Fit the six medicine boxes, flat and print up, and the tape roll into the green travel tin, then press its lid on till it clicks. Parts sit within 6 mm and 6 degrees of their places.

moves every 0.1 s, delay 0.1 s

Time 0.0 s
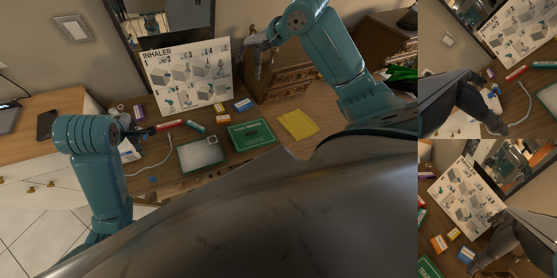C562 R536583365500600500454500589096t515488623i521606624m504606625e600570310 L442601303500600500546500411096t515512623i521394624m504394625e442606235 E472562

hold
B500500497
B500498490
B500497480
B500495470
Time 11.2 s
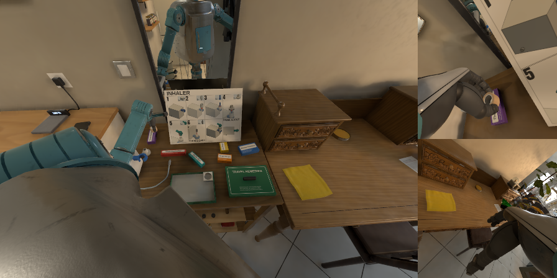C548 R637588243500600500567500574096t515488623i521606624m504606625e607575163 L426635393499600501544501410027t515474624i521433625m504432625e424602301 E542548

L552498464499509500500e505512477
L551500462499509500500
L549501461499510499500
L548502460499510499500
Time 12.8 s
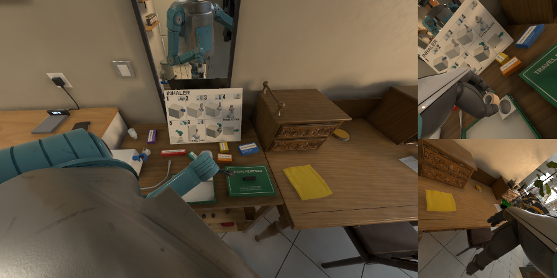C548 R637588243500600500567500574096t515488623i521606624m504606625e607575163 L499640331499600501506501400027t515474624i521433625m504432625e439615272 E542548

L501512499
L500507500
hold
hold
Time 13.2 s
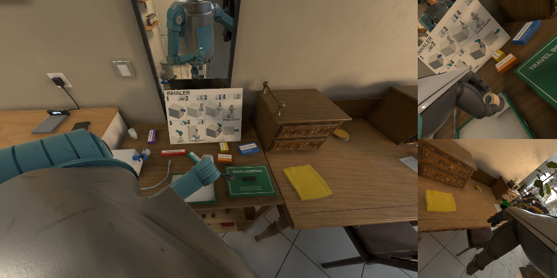C548 R637588243500600500567500574096t515488623i521606624m504606625e607575163 L500646330500600501506501400027t515474624i521433625m504432625e439615270 E542548

hold
L501506500499501500500e495499507
L502512500e494499507
L501513501500500499500
L501511500t503484496m500506498
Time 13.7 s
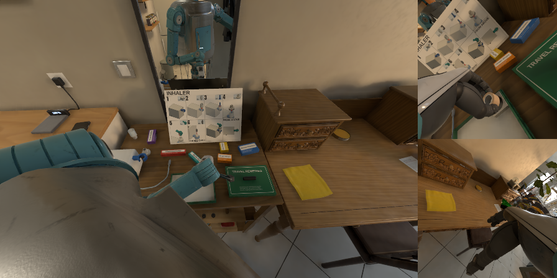C548 R637588243500600500567500574096t515488623i521606624m504606625e607575163 L500648330499600500506500400027t515474624i521433625m504432625e437614272 E542548

L500507499
L500505499
L500505500
hold
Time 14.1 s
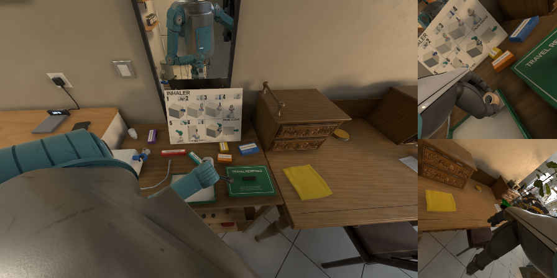C547 R637587243500600500567500574096t515488623i521606624m504606625e607575163 L501651330501600501506501400027t516475624i521433625m504433624e437614272 E542548

L499504500
L498504499
L499505499
hold
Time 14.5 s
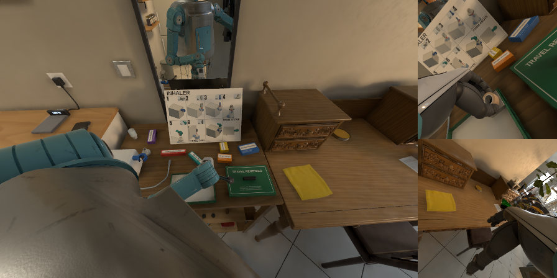C547 R637588243500600500567500574096t515488623i521606624m504606625e607575163 L500651330501600501506501400027t517475625i521434625m504433624e437614272 E542548

L500505500
L499506500
Lt500483496
hold
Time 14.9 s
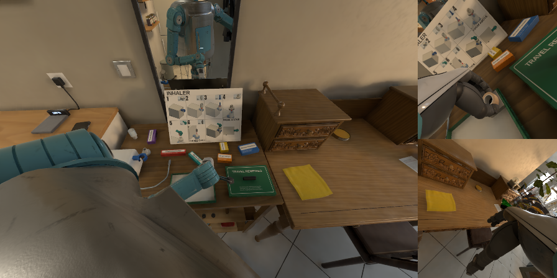C547 R637588243500600500567500574096t515488623i521606624m504606625e607575163 L501651330501600501506501400027t517476625i521434625m504433624e437614272 E542548

L499505500
hold
hold
L499500500
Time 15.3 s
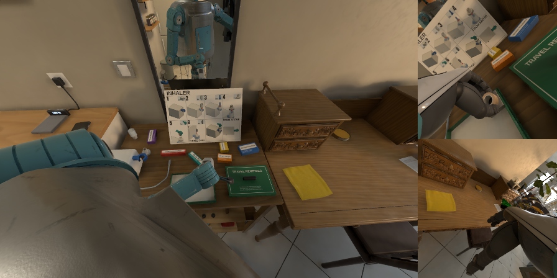C547 R637588243500600500567500574096t515488623i521606624m504606625e607575163 L501652330501600501506501400027t516476625i521435625m504434624e437614272 E542548

L499496500
L499493499t501481495i499509498m501504500
L500491498
hold
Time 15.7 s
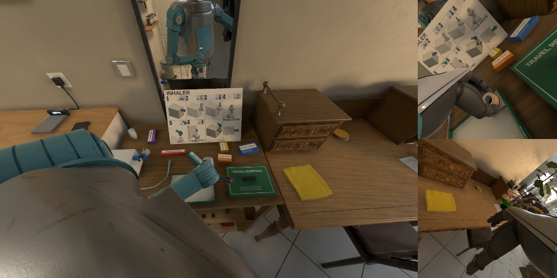C548 R637587243500600500567500574096t515488623i521606624m504606625e607575162 L500650330501600500506500400027t516475625i521434625m504432625e437614271 E542548

L500498500
Lt501484496i500511497m500506497
hold
hold
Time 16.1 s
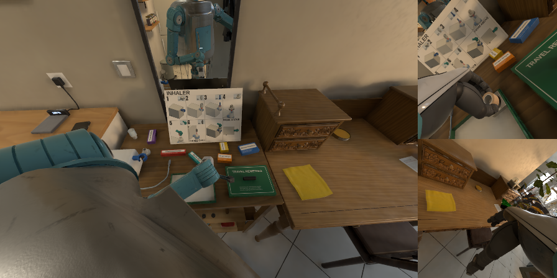C548 R637587243500600500567500574096t515488623i521606624m504606625e607575163 L500649329501600500506500400027t515474624i521433626m504432626e437614271 E542548

L500502500
L500505501500500501500
L500506501
hold
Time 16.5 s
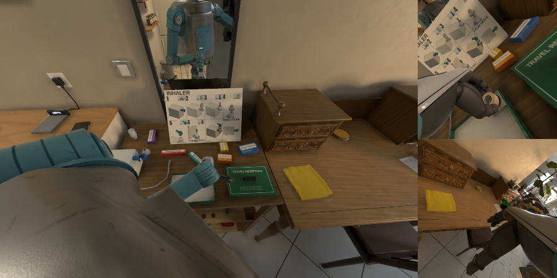C548 R637587243500600500567500574096t515488623i521606624m504606625e607575163 L500650330500600500506500400027t515474624i521433626m504432625e437614271 E542548

L500502500
L500502499
hold
L501501499
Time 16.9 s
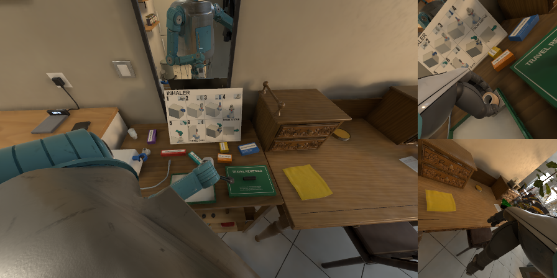C548 R637587243500600500567500574096t515488623i521606624m504606625e607575163 L500651330500600500506500400027t515474624i521433626m504432625e437614271 E542548

L501501499
L500502499
L500502500
L500502501
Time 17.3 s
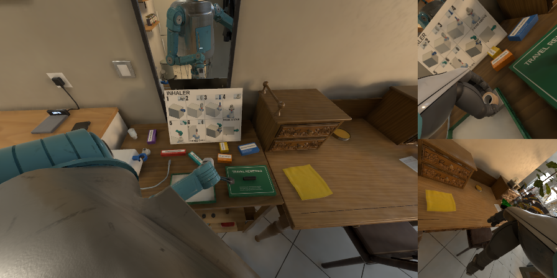C548 R637587243500600500567500574096t515488623i521606624m504606625e607575163 L501651329500600500506500400027t515474624i521433626m504432625e437614271 E542548

L500501501
hold
hold
Lt501492498i499505498m500503499
Lt501500500i499500500m500501500
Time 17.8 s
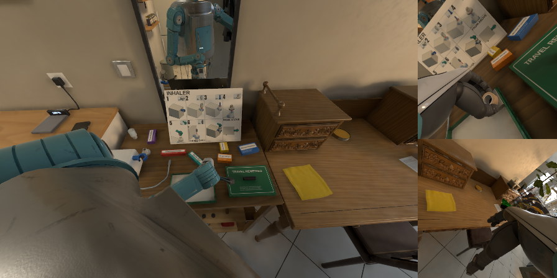C548 R637587243500600500567500574096t515488623i521606624m504606625e607575163 L501652330500600500506500400027t515475624i521433625m504432625e437614271 E542548

L500500500t500501500i500499500m500499500
Lt500501500i500498500m500498500
Lt500501500i501498500m500497500
Lt500502500i500497500m500497500
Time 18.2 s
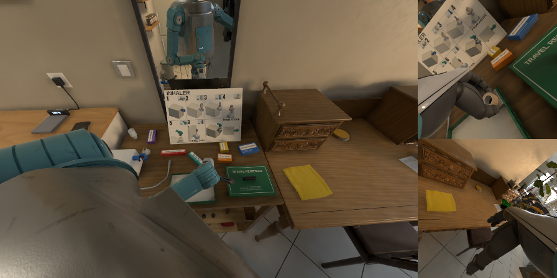C548 R637587243500600500567500574096t515488623i521606624m504606625e607575163 L500652329500600500506500400031t515477625i521432625m504431625e437614271 E542548

Lt500507500i500490500m500492500
Li500489500m500494500
Li500493500
Li500499500
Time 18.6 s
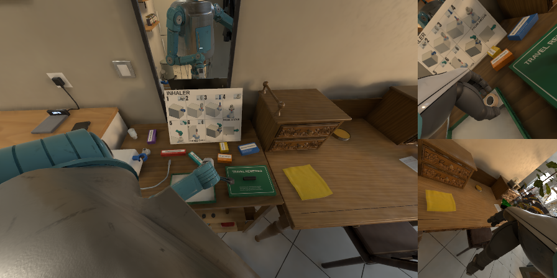C548 R637587243500600500567500574096t515488623i521606624m504606625e607575163 L501652329500600500506500400044t515482625i521423625m504424625e437614271 E542548

hold
hold
L500499500i500501500
L499498500
L499493500
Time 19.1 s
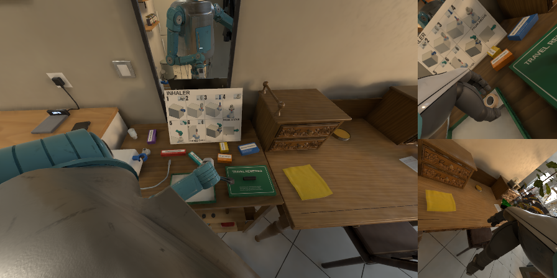C548 R637587243500600500567500574096t515488623i521606624m504606625e607575163 L501651329500600500506500400046t515484625i521422625m504423625e437614271 E542548

L500486500
L497482506500505500500
L491483515500514500500e478492522
L485488524500523500500
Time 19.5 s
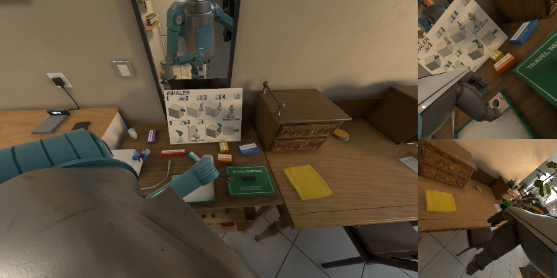C548 R637588243500600500567500574096t515488623i521606624m504606625e607575163 L499646331500600500501500400046t515484625i521423625m504423625e437614272 E542548

L481494529500530500500
L479497531499534500500
L479498532499535500500
L480498532500532499500
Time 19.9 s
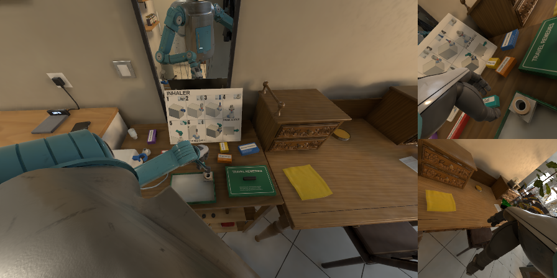C548 R637588243500600500567500574096t515488623i521606624m504606625e607575163 L492643343499600500458499409046t515484625i521423625m504423625e419605287 E542548

L481498530500527499500
L485500524500520499500
L491505516500512499500
L495508507
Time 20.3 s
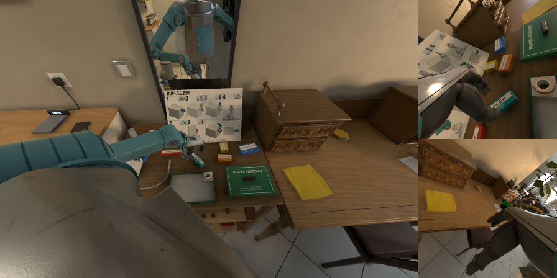C548 R637588243500600500567500574096t515488623i521606624m504606625e607575162 L485643354499600500429499430046t515484625i521423625m504423625e405588301 E542548

L498507502500501500500
L499504500
hold
hold
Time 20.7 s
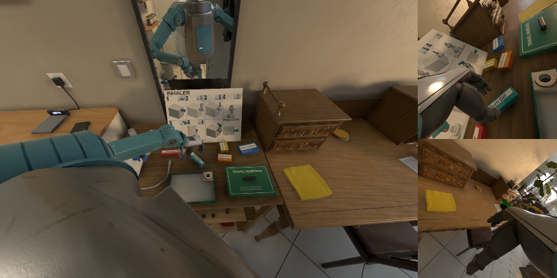C548 R637588243500600500567500574096t515488623i521606624m504606625e607575163 L484645355500600500427499431046t515484625i521423625m504423625e404587302 E542548

hold
L500509499t500495500i500505500m500505500
L500517499
L499518499t500495500i500505500m500505500
L500515500t500495500i500505500m500505500
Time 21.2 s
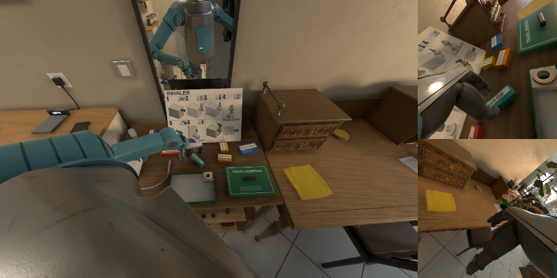C548 R637588243500600500567500574096t515488623i521606624m504606625e607575163 L484650355500600500427499431038t515480625i521427625m504427625e405588301 E542548

L500511500t500495500i500505500m500505500
L500507500t500495500i500505500m500505500
Lt500495500i500505500m500505500
L500501500t500495500i500505500m500505500
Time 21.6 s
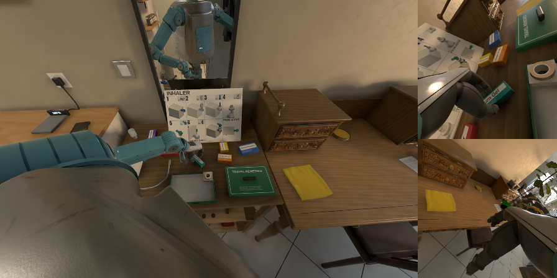C548 R637588243500600500567500574096t515488623i521606624m504606625e607575163 L484654355500600500427499431029t516476625i521432625m504432625e406590300 E542548

Lt500498500i500501500m500501500
L500499500500500499500t500492498i500504499m500501499
L500492500t501486496i499507497m500503498
L500485500500502500500t501483495i499510497m500505498
L500480500500509500500
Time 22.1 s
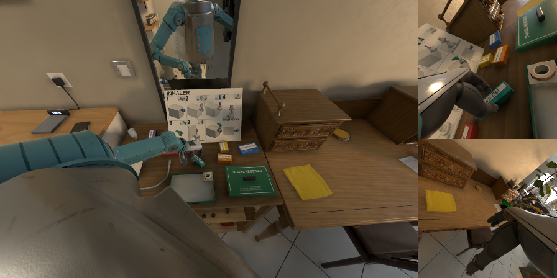C548 R637588243500600500567500574096t515488623i521606624m504606625e607575163 L484653355501600500427500431025t515473625i521434625m504433625e406590300 E542548

L500479499500517500500i500511497m501507498
L498480497500525500500
L497483493500531500500
L495487490500533500500e496449531
